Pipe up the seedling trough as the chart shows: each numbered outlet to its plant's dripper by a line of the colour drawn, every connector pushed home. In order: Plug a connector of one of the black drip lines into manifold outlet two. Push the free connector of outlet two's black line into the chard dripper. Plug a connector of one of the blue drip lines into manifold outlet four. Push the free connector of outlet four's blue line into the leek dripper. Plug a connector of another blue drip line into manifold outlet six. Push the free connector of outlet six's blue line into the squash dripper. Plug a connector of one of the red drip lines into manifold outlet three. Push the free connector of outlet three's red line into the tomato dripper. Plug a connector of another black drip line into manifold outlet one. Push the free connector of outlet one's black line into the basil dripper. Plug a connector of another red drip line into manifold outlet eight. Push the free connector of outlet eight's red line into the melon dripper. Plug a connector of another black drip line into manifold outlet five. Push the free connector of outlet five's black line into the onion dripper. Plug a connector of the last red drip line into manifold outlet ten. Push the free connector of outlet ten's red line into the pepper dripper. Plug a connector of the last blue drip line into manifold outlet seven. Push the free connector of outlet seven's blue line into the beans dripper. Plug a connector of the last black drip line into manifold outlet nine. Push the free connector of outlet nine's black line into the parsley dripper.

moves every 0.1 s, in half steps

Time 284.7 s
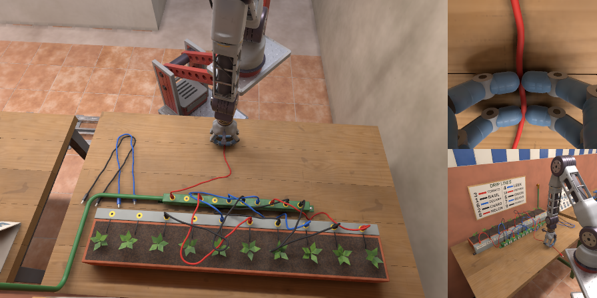C561 R503736392500600500400500503001t518490631i518507631m482510631r482492631e506579404

Rt500505500i500495500m500495500r500505500
Rt500500499i500500499m500494499r500501499
Rt500508495i500488493m500488493r500512493
Rt500515489i500478483m500478483r500522483
Rt500520484i500471475m500472475r500529475
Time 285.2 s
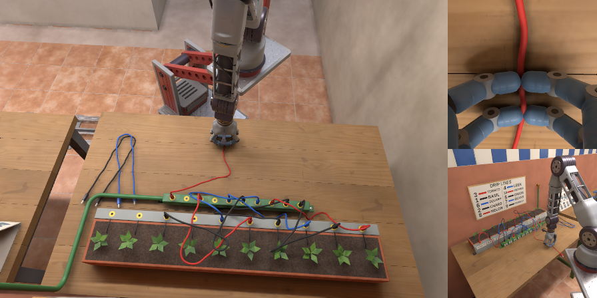C561 R503737392500600500400500503000t519491630i518507630m482508630r482493630e506579404

R501500502m500472476
R501492502m500473477r500528477
Rm500473478
R500494500
hold
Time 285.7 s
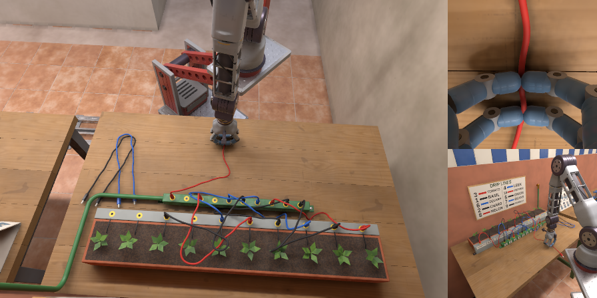C561 R503735392500600500400500503000t519492630i518507630m482507630r482493630e506578405

hold
hold
hold
R498492486
R498484468
R496482443
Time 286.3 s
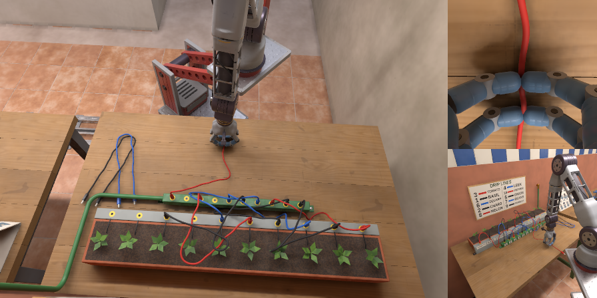C561 R503734389500600500400500503000t519492630i518507630m482507630r482493630e507577406

R496488425
R497496416
R496502414
R496508414
R496512414
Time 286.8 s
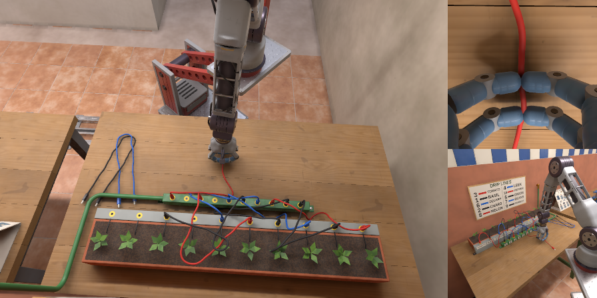C561 R501733368500600501400500503000t519492630i518507630m482507630r482493630e509581401

R496514418
R496514425i500471476
R498512442
R498510461498500501500
R498504481
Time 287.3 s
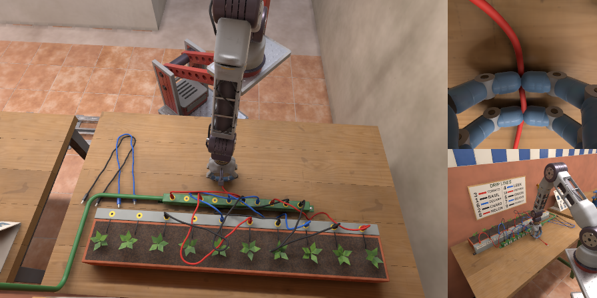C561 R500736352500600500400500503000t519492630i518507630m482507630r482493630e509588394

hold
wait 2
Rt500519485
Rt500513489i500479484m500480485r500520485
Rt500501497i500496495m500496496r500503496
Rt500491500i500509500m500509501r500491501
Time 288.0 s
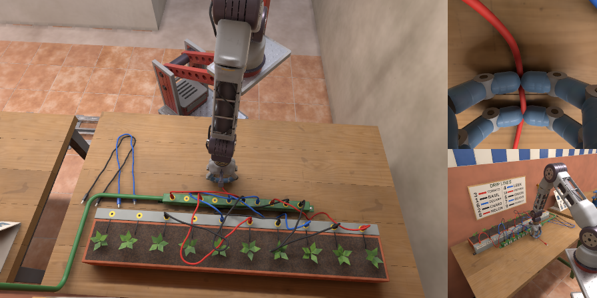C561 R500736351500600500400500503001t519491630i518507630m482508630r482492630e509589394

Rt500490500i500512500m500511500r500489500
Rt500490501i500513501m500512501r500488501
Rt500496501i500506501m500506501r500494501
Rt500500501m500501500r500499500
Rt500501500m500499500r500501500
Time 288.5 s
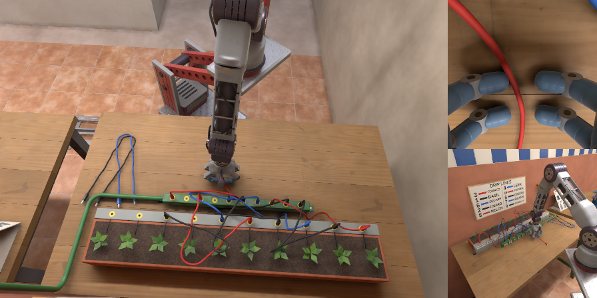C561 R500736351500600500400500503022t519481631i518519631m482519631r482481631e509589394

R500490500t500497500i500503500m500503500r500497500
R501476502t500499500i500501500m500501500r500499500
R502456508498502501500t500496500i500504500m500504500r500496500
R503444521494506501500t500494500i500506500m500506500r500494500
R506438548494512501500t500493500i500507500m500507500r500493500
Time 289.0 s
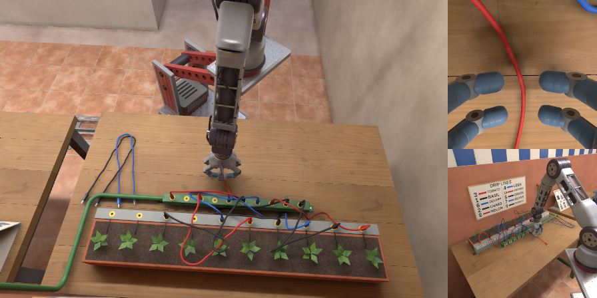C561 R501727354499600497400499505032t519476631i518524631m482524631r482476631e510582400

R509442573496518500500
R513454591497522499500i500503500r500497500
R514470597499524498500
R514490597504524498500
R511504592506524499500
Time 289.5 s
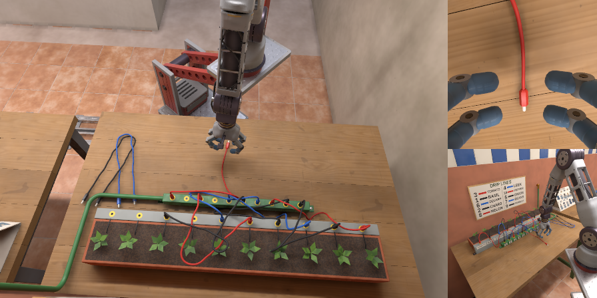C561 R504719377499600496403500525040t519472631i518528631m482528631r482472631e512569416

R508516565508518498500
R505520535508510498500
R501516513
hold
R500502500
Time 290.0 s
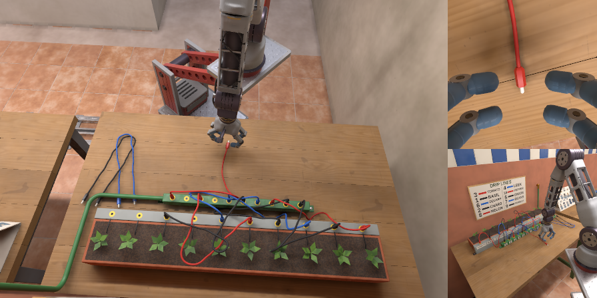C561 R505722384500600500405500531040t519472631i518528631m482528631r482472631e512569415

hold
Rt500504500i500498500m500498500r500502500
R498508492500496500500t500507500i500495500m500495500r500505500
R500522485500492500500i500495500r500509500
R500540480502488499500i500495500m500495500r500505500
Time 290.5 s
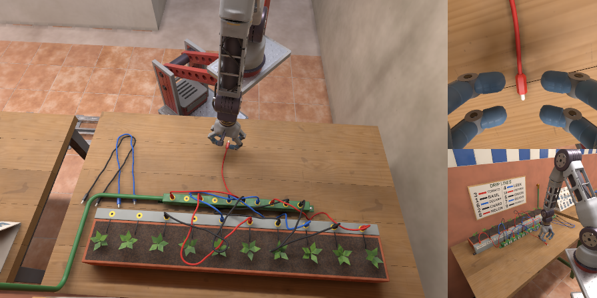C561 R505725382500600501404500528029t519479631i518524631m482523631r482478631e512571413

R500550480502486499500i500495500m500495500r500505500
R500550485t500501500i500495500m500495500r500504500
R499544494500496500500t500502500i500496500m500496500r500503500
R499534498t500503500
R500524500t500503498i500493497m500493497r500507497
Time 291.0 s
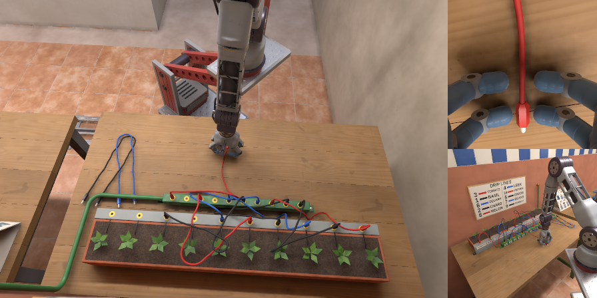C561 R505736380500600502403500522020t519481631i518518631m482518631r482482631e510580402

R500514500t500500499i500499500m500499500r500501500
R500510500t500501499i500497499m500498499r500502499
R500508500t500500502i500503502m500503502r500497502
Ri500504502
Rt500502502i500499502m500498502r500502502
R500508500500500500500t500504501i500497501m500496501r500504501
Rt500504501
